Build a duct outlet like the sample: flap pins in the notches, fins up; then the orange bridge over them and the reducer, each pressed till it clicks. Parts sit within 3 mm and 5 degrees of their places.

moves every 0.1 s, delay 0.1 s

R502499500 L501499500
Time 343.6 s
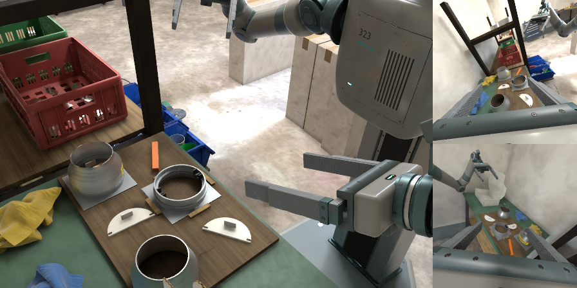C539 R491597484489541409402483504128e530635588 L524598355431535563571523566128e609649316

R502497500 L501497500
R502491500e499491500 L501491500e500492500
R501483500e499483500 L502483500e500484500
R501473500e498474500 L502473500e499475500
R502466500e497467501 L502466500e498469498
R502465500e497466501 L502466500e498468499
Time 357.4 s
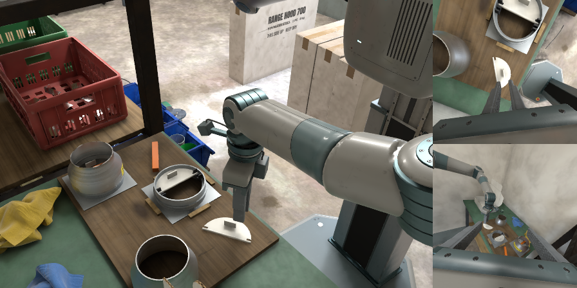C539 R491569485489541409401483504128e530607588 L514662389499600500534500594022e563573322

hold
hold
hold
L495506502
L489513504
L486520506500500499500
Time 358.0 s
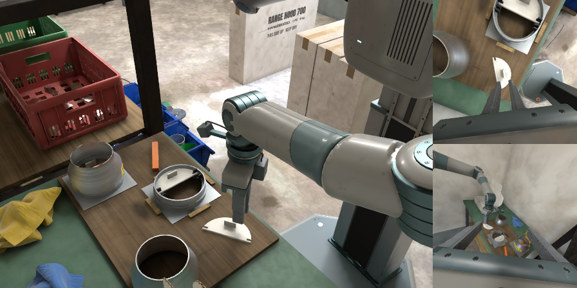C539 R491569485489541409401483504128e530607588 L513663389499600500534500594022e563574322

L486524505
L490524504
L494522502
L498515501
L500508500
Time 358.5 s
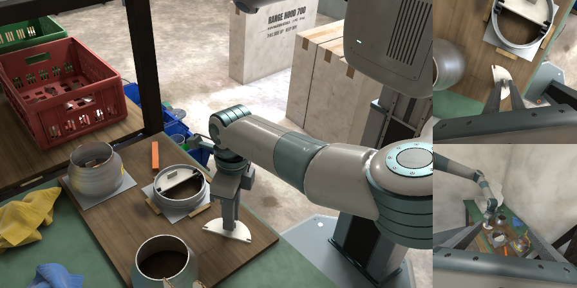C539 R491569485489541409401483504128e530607588 L508672391501600500534500594022e559580327

hold
hold
hold
L501499500500500500478
hold
hold
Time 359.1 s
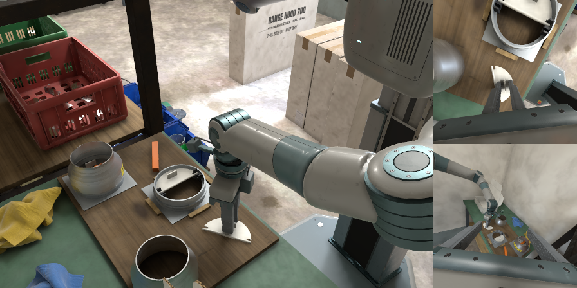C539 R491569485489541409401483504128e530607588 L508673391500600500534500594005e559581327

hold
L502497500
L502488500
L501475500500502501500
L498459502500508501500e496472498
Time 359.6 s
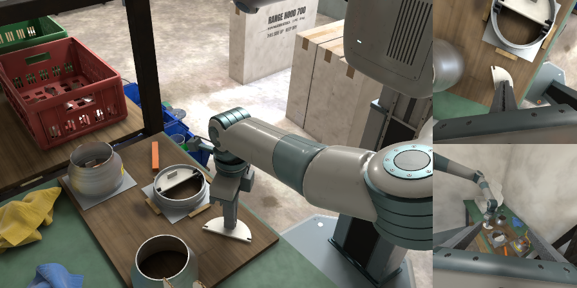C539 R491569485489541409401483504128e530607588 L508672391500600500534500594003e559581327

L495450504500516500500e493464500
L490456509500528500500
L485469513500539499500
L482483516500547499500
L480491517500551500500
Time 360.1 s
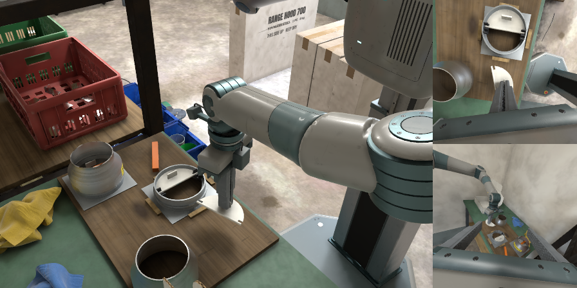C539 R491569485489541409401483504128e530607588 L504657393500600500561500579003e556570328

L480495516500552500500
L480496517500553501500
L480497517500553501500
L479497517500553501500
L479497517500553501500
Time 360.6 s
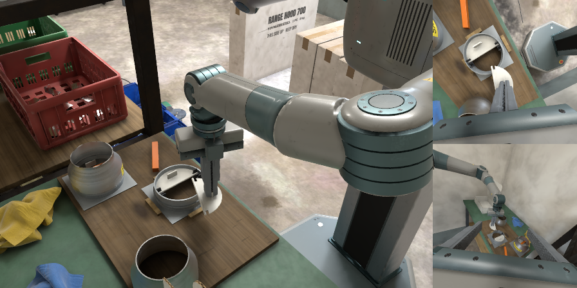C539 R491569485489541409401483504128e530607589 L496655400500600500598500522003e550568336

L479497517500553500500
L480497517500553500500
L480497517500553500500
L480501516500552501500
L481506515500549501500
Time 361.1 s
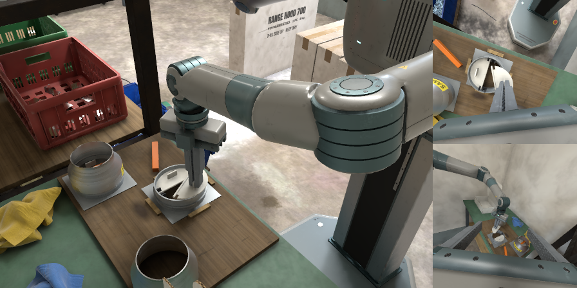C539 R491569485489541409401483504128e530607589 L487655407500600500585500448003e543568346

L486515511500538501500
L492522508500525500500
L497519504
L499512502
hold
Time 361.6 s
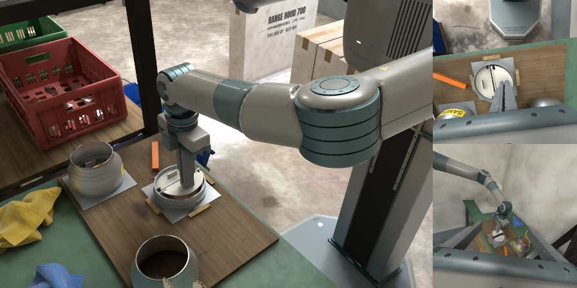C539 R491569485489541409401483504128e530607589 L483661411500600500563500422003e541572351

hold
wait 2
L502500499
L502502499
L502503499
L502504499500500501500
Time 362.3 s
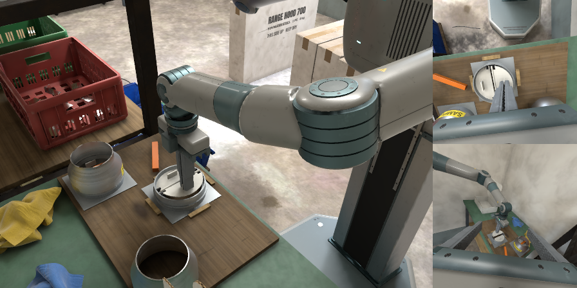C539 R491569485489541409401483504128e530607589 L483662411500600500562500422003e541573351

L502505500
L502505500
L502506500
L501505499
L501506499
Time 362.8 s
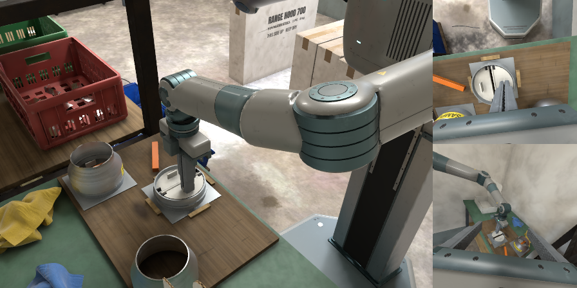C539 R491569485489541409401483504128e530607589 L483664411499600500562500422003e541574351

L501505499
L501505500
hold
hold
hold
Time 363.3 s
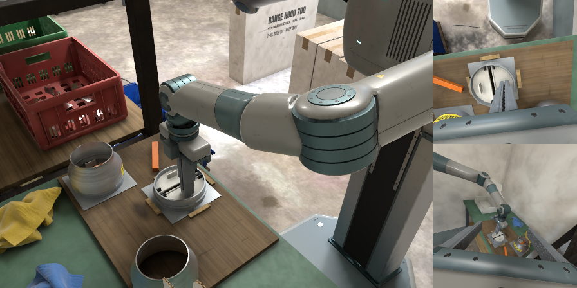C539 R491569485489541409401483504128e530607589 L483666410499600500562500422003e541575352

L502500500500500500519
hold
hold
hold
L501497500
L501488501
